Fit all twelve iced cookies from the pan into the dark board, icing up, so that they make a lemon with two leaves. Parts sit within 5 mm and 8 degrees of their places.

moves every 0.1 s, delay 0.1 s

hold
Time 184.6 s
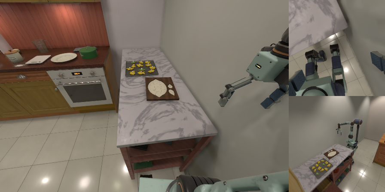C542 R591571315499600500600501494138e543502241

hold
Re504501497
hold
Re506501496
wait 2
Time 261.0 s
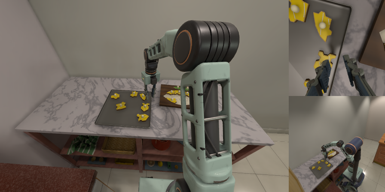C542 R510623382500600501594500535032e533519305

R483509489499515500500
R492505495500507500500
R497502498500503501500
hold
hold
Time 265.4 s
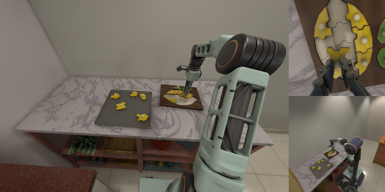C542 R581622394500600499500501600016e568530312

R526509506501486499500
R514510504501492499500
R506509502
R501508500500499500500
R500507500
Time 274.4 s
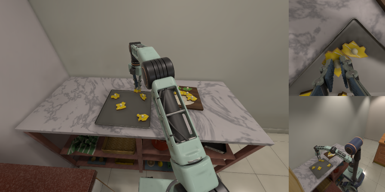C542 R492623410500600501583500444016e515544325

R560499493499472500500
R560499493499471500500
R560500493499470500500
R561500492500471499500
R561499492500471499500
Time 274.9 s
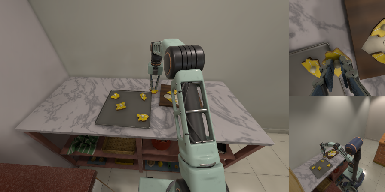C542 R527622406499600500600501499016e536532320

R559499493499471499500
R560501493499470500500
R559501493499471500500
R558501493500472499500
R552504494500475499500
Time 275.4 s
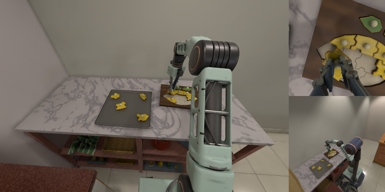C542 R559622403500600500586500551016e553531317

R540507495500480499500
R527509497499486500500
R515510498499492500500
R507510499500497499500
R501508500
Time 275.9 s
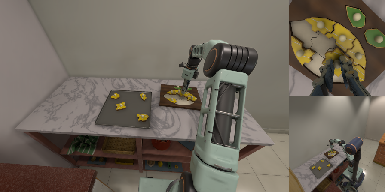C542 R576626401500600499568501573016e560533317

R500507500
R500506500500500500500
R500504500
hold
hold
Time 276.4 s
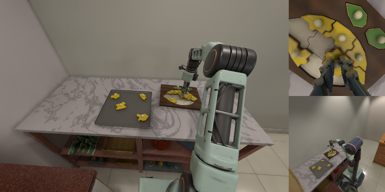C542 R576629401500600500568500573016e560534318

hold
R499501500
R499501499
R499502499
R499503499
R499504500
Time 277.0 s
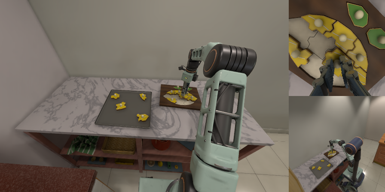C542 R576630400500600500568500573016e560533318

R500504500
R500504500
R500504500
R500504500
R500504500
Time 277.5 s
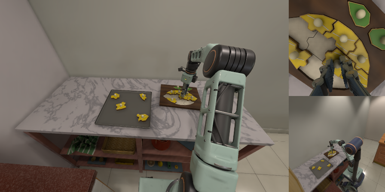C542 R576632400500600500568500573016e560534318

R500503500
hold
R500501500
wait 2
R500501500500500500511
hold
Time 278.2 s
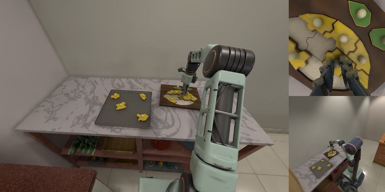C542 R576633400500600500568500573016e560534319

hold
hold
R500499500
R500497500
R500493500
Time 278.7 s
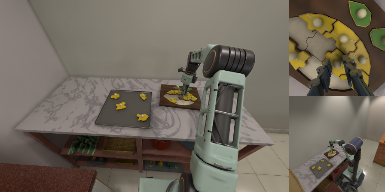C542 R576633400500600500568500573027e560534319

R500487500
R496482500
R489478500
R477479501501500501505
R464483502
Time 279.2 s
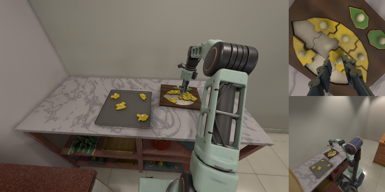C542 R570624400500600501568500573029e558530316

R452490502501500501500
R443496503501499502500
R438500503502499502500
R437500503502500502500
R437500502502500502500
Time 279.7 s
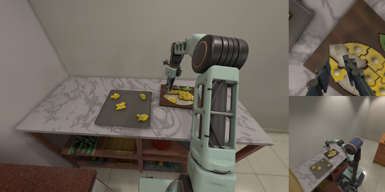C542 R540621401497600503568500573032e546527314

R436500502501499502500
R437500503501499502500
R438500503502500503500
R437500503502500503500
R436500503502499502500
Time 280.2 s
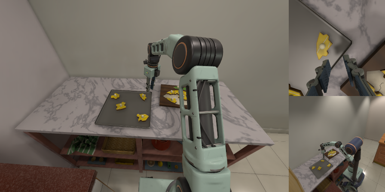C542 R509621402494600506567500574032e536528316

R437500503502499502500
R438500503502499502500
R438500503502500502500
R437501503502500503500
R439503503502499503500
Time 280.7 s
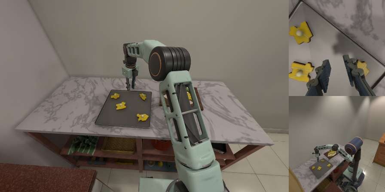C542 R471621403490599509567500575032e517537320

R441506503502499502500
R448509502502500502500
R458511501502500502500
R473509501
R486506502
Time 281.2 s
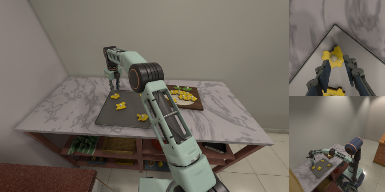C542 R447625404488599511566500575032e505548323

R494503501
hold
hold
hold
hold
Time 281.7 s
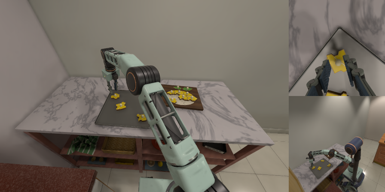C542 R444626404487599511566500575032e502551323

R501507499
R502515497
R502519497
R501518499
R500514500
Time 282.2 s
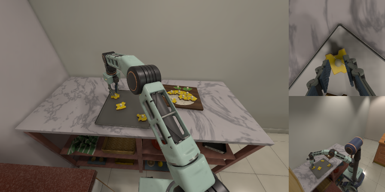C542 R445633403487599511566500575032e503550324

R500508500
R500502500
hold
R500500500500500500482
hold
hold
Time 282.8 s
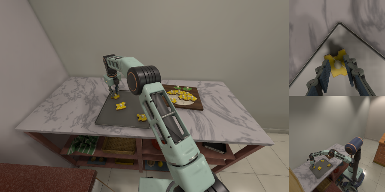C542 R445635403487599511566500575031e503551324

hold
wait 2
R500499500
R500496500
R500490500
R500484500
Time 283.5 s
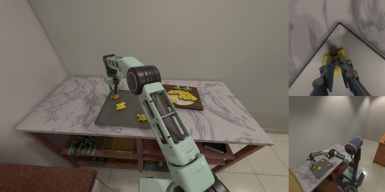C542 R445634403487599511566500575016e503550323

R504478500500503500500
R511476499500507500500
R523479499500515500500
R535484499500523500500
R547490498500531501500
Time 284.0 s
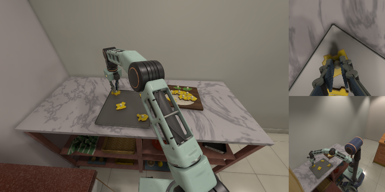C542 R452623403489599513577500563016e507541319

R555495497500536501500
R558499498500538500500
R558500498500539500500
R560500498500540500500
R561499498500540499500
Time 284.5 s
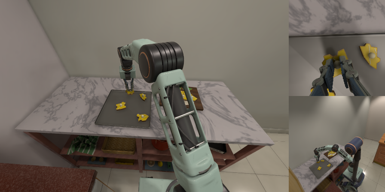C542 R482622402499598518600501499016e515528311

R559500498499539499500
R558500498499540500500
R560500499500540500500
R560500499500539500500
R560500499500540499500
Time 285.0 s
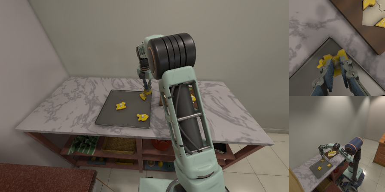C542 R511622402510599513577500436016e519526310

R559500499500540499500
R560500499500540499500
R560501499500539500500
R557502500501537500500
R552504500501534499500
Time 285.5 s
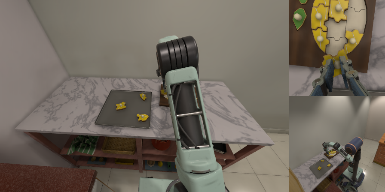C542 R547622402517599501506500400016e526531317

R541506499500527499500
R529509499500518500500
R515510500500510500500
R506509500500504499500
R501508500
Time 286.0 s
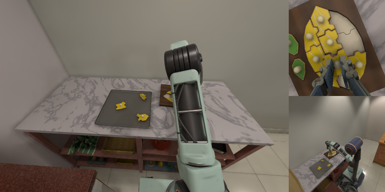C542 R563626402516599494469500405016e531536323

R500507500
R500506500
R500504500
R500502500
hold
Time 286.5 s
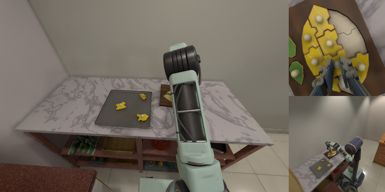C542 R564629402517598495469500405016e531537323

hold
hold
R499500500
R498501501
R498502502
R499504501
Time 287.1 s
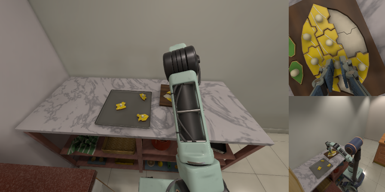C542 R563630402517598495469500405016e531537324

R500504500
R500504500
R500504500
R500505500
R500504500
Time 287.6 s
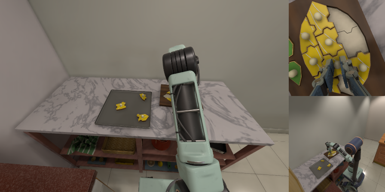C542 R563632402517598494469500405016e530538324

R500504500
R500503500
hold
hold
R500501500500500500511
hold
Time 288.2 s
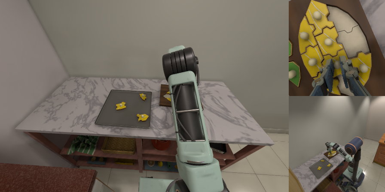C542 R563633402517598495469500405016e530539325

hold
hold
R500499500
R500498500
R500493500
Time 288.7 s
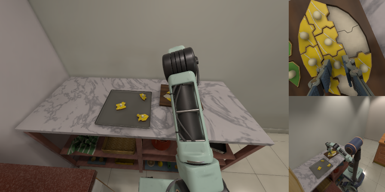C542 R563633402517598495469500405027e530539325

R500486500
R496481497
R491478493500498501500
R482479486500496502505
R471484477501493502500
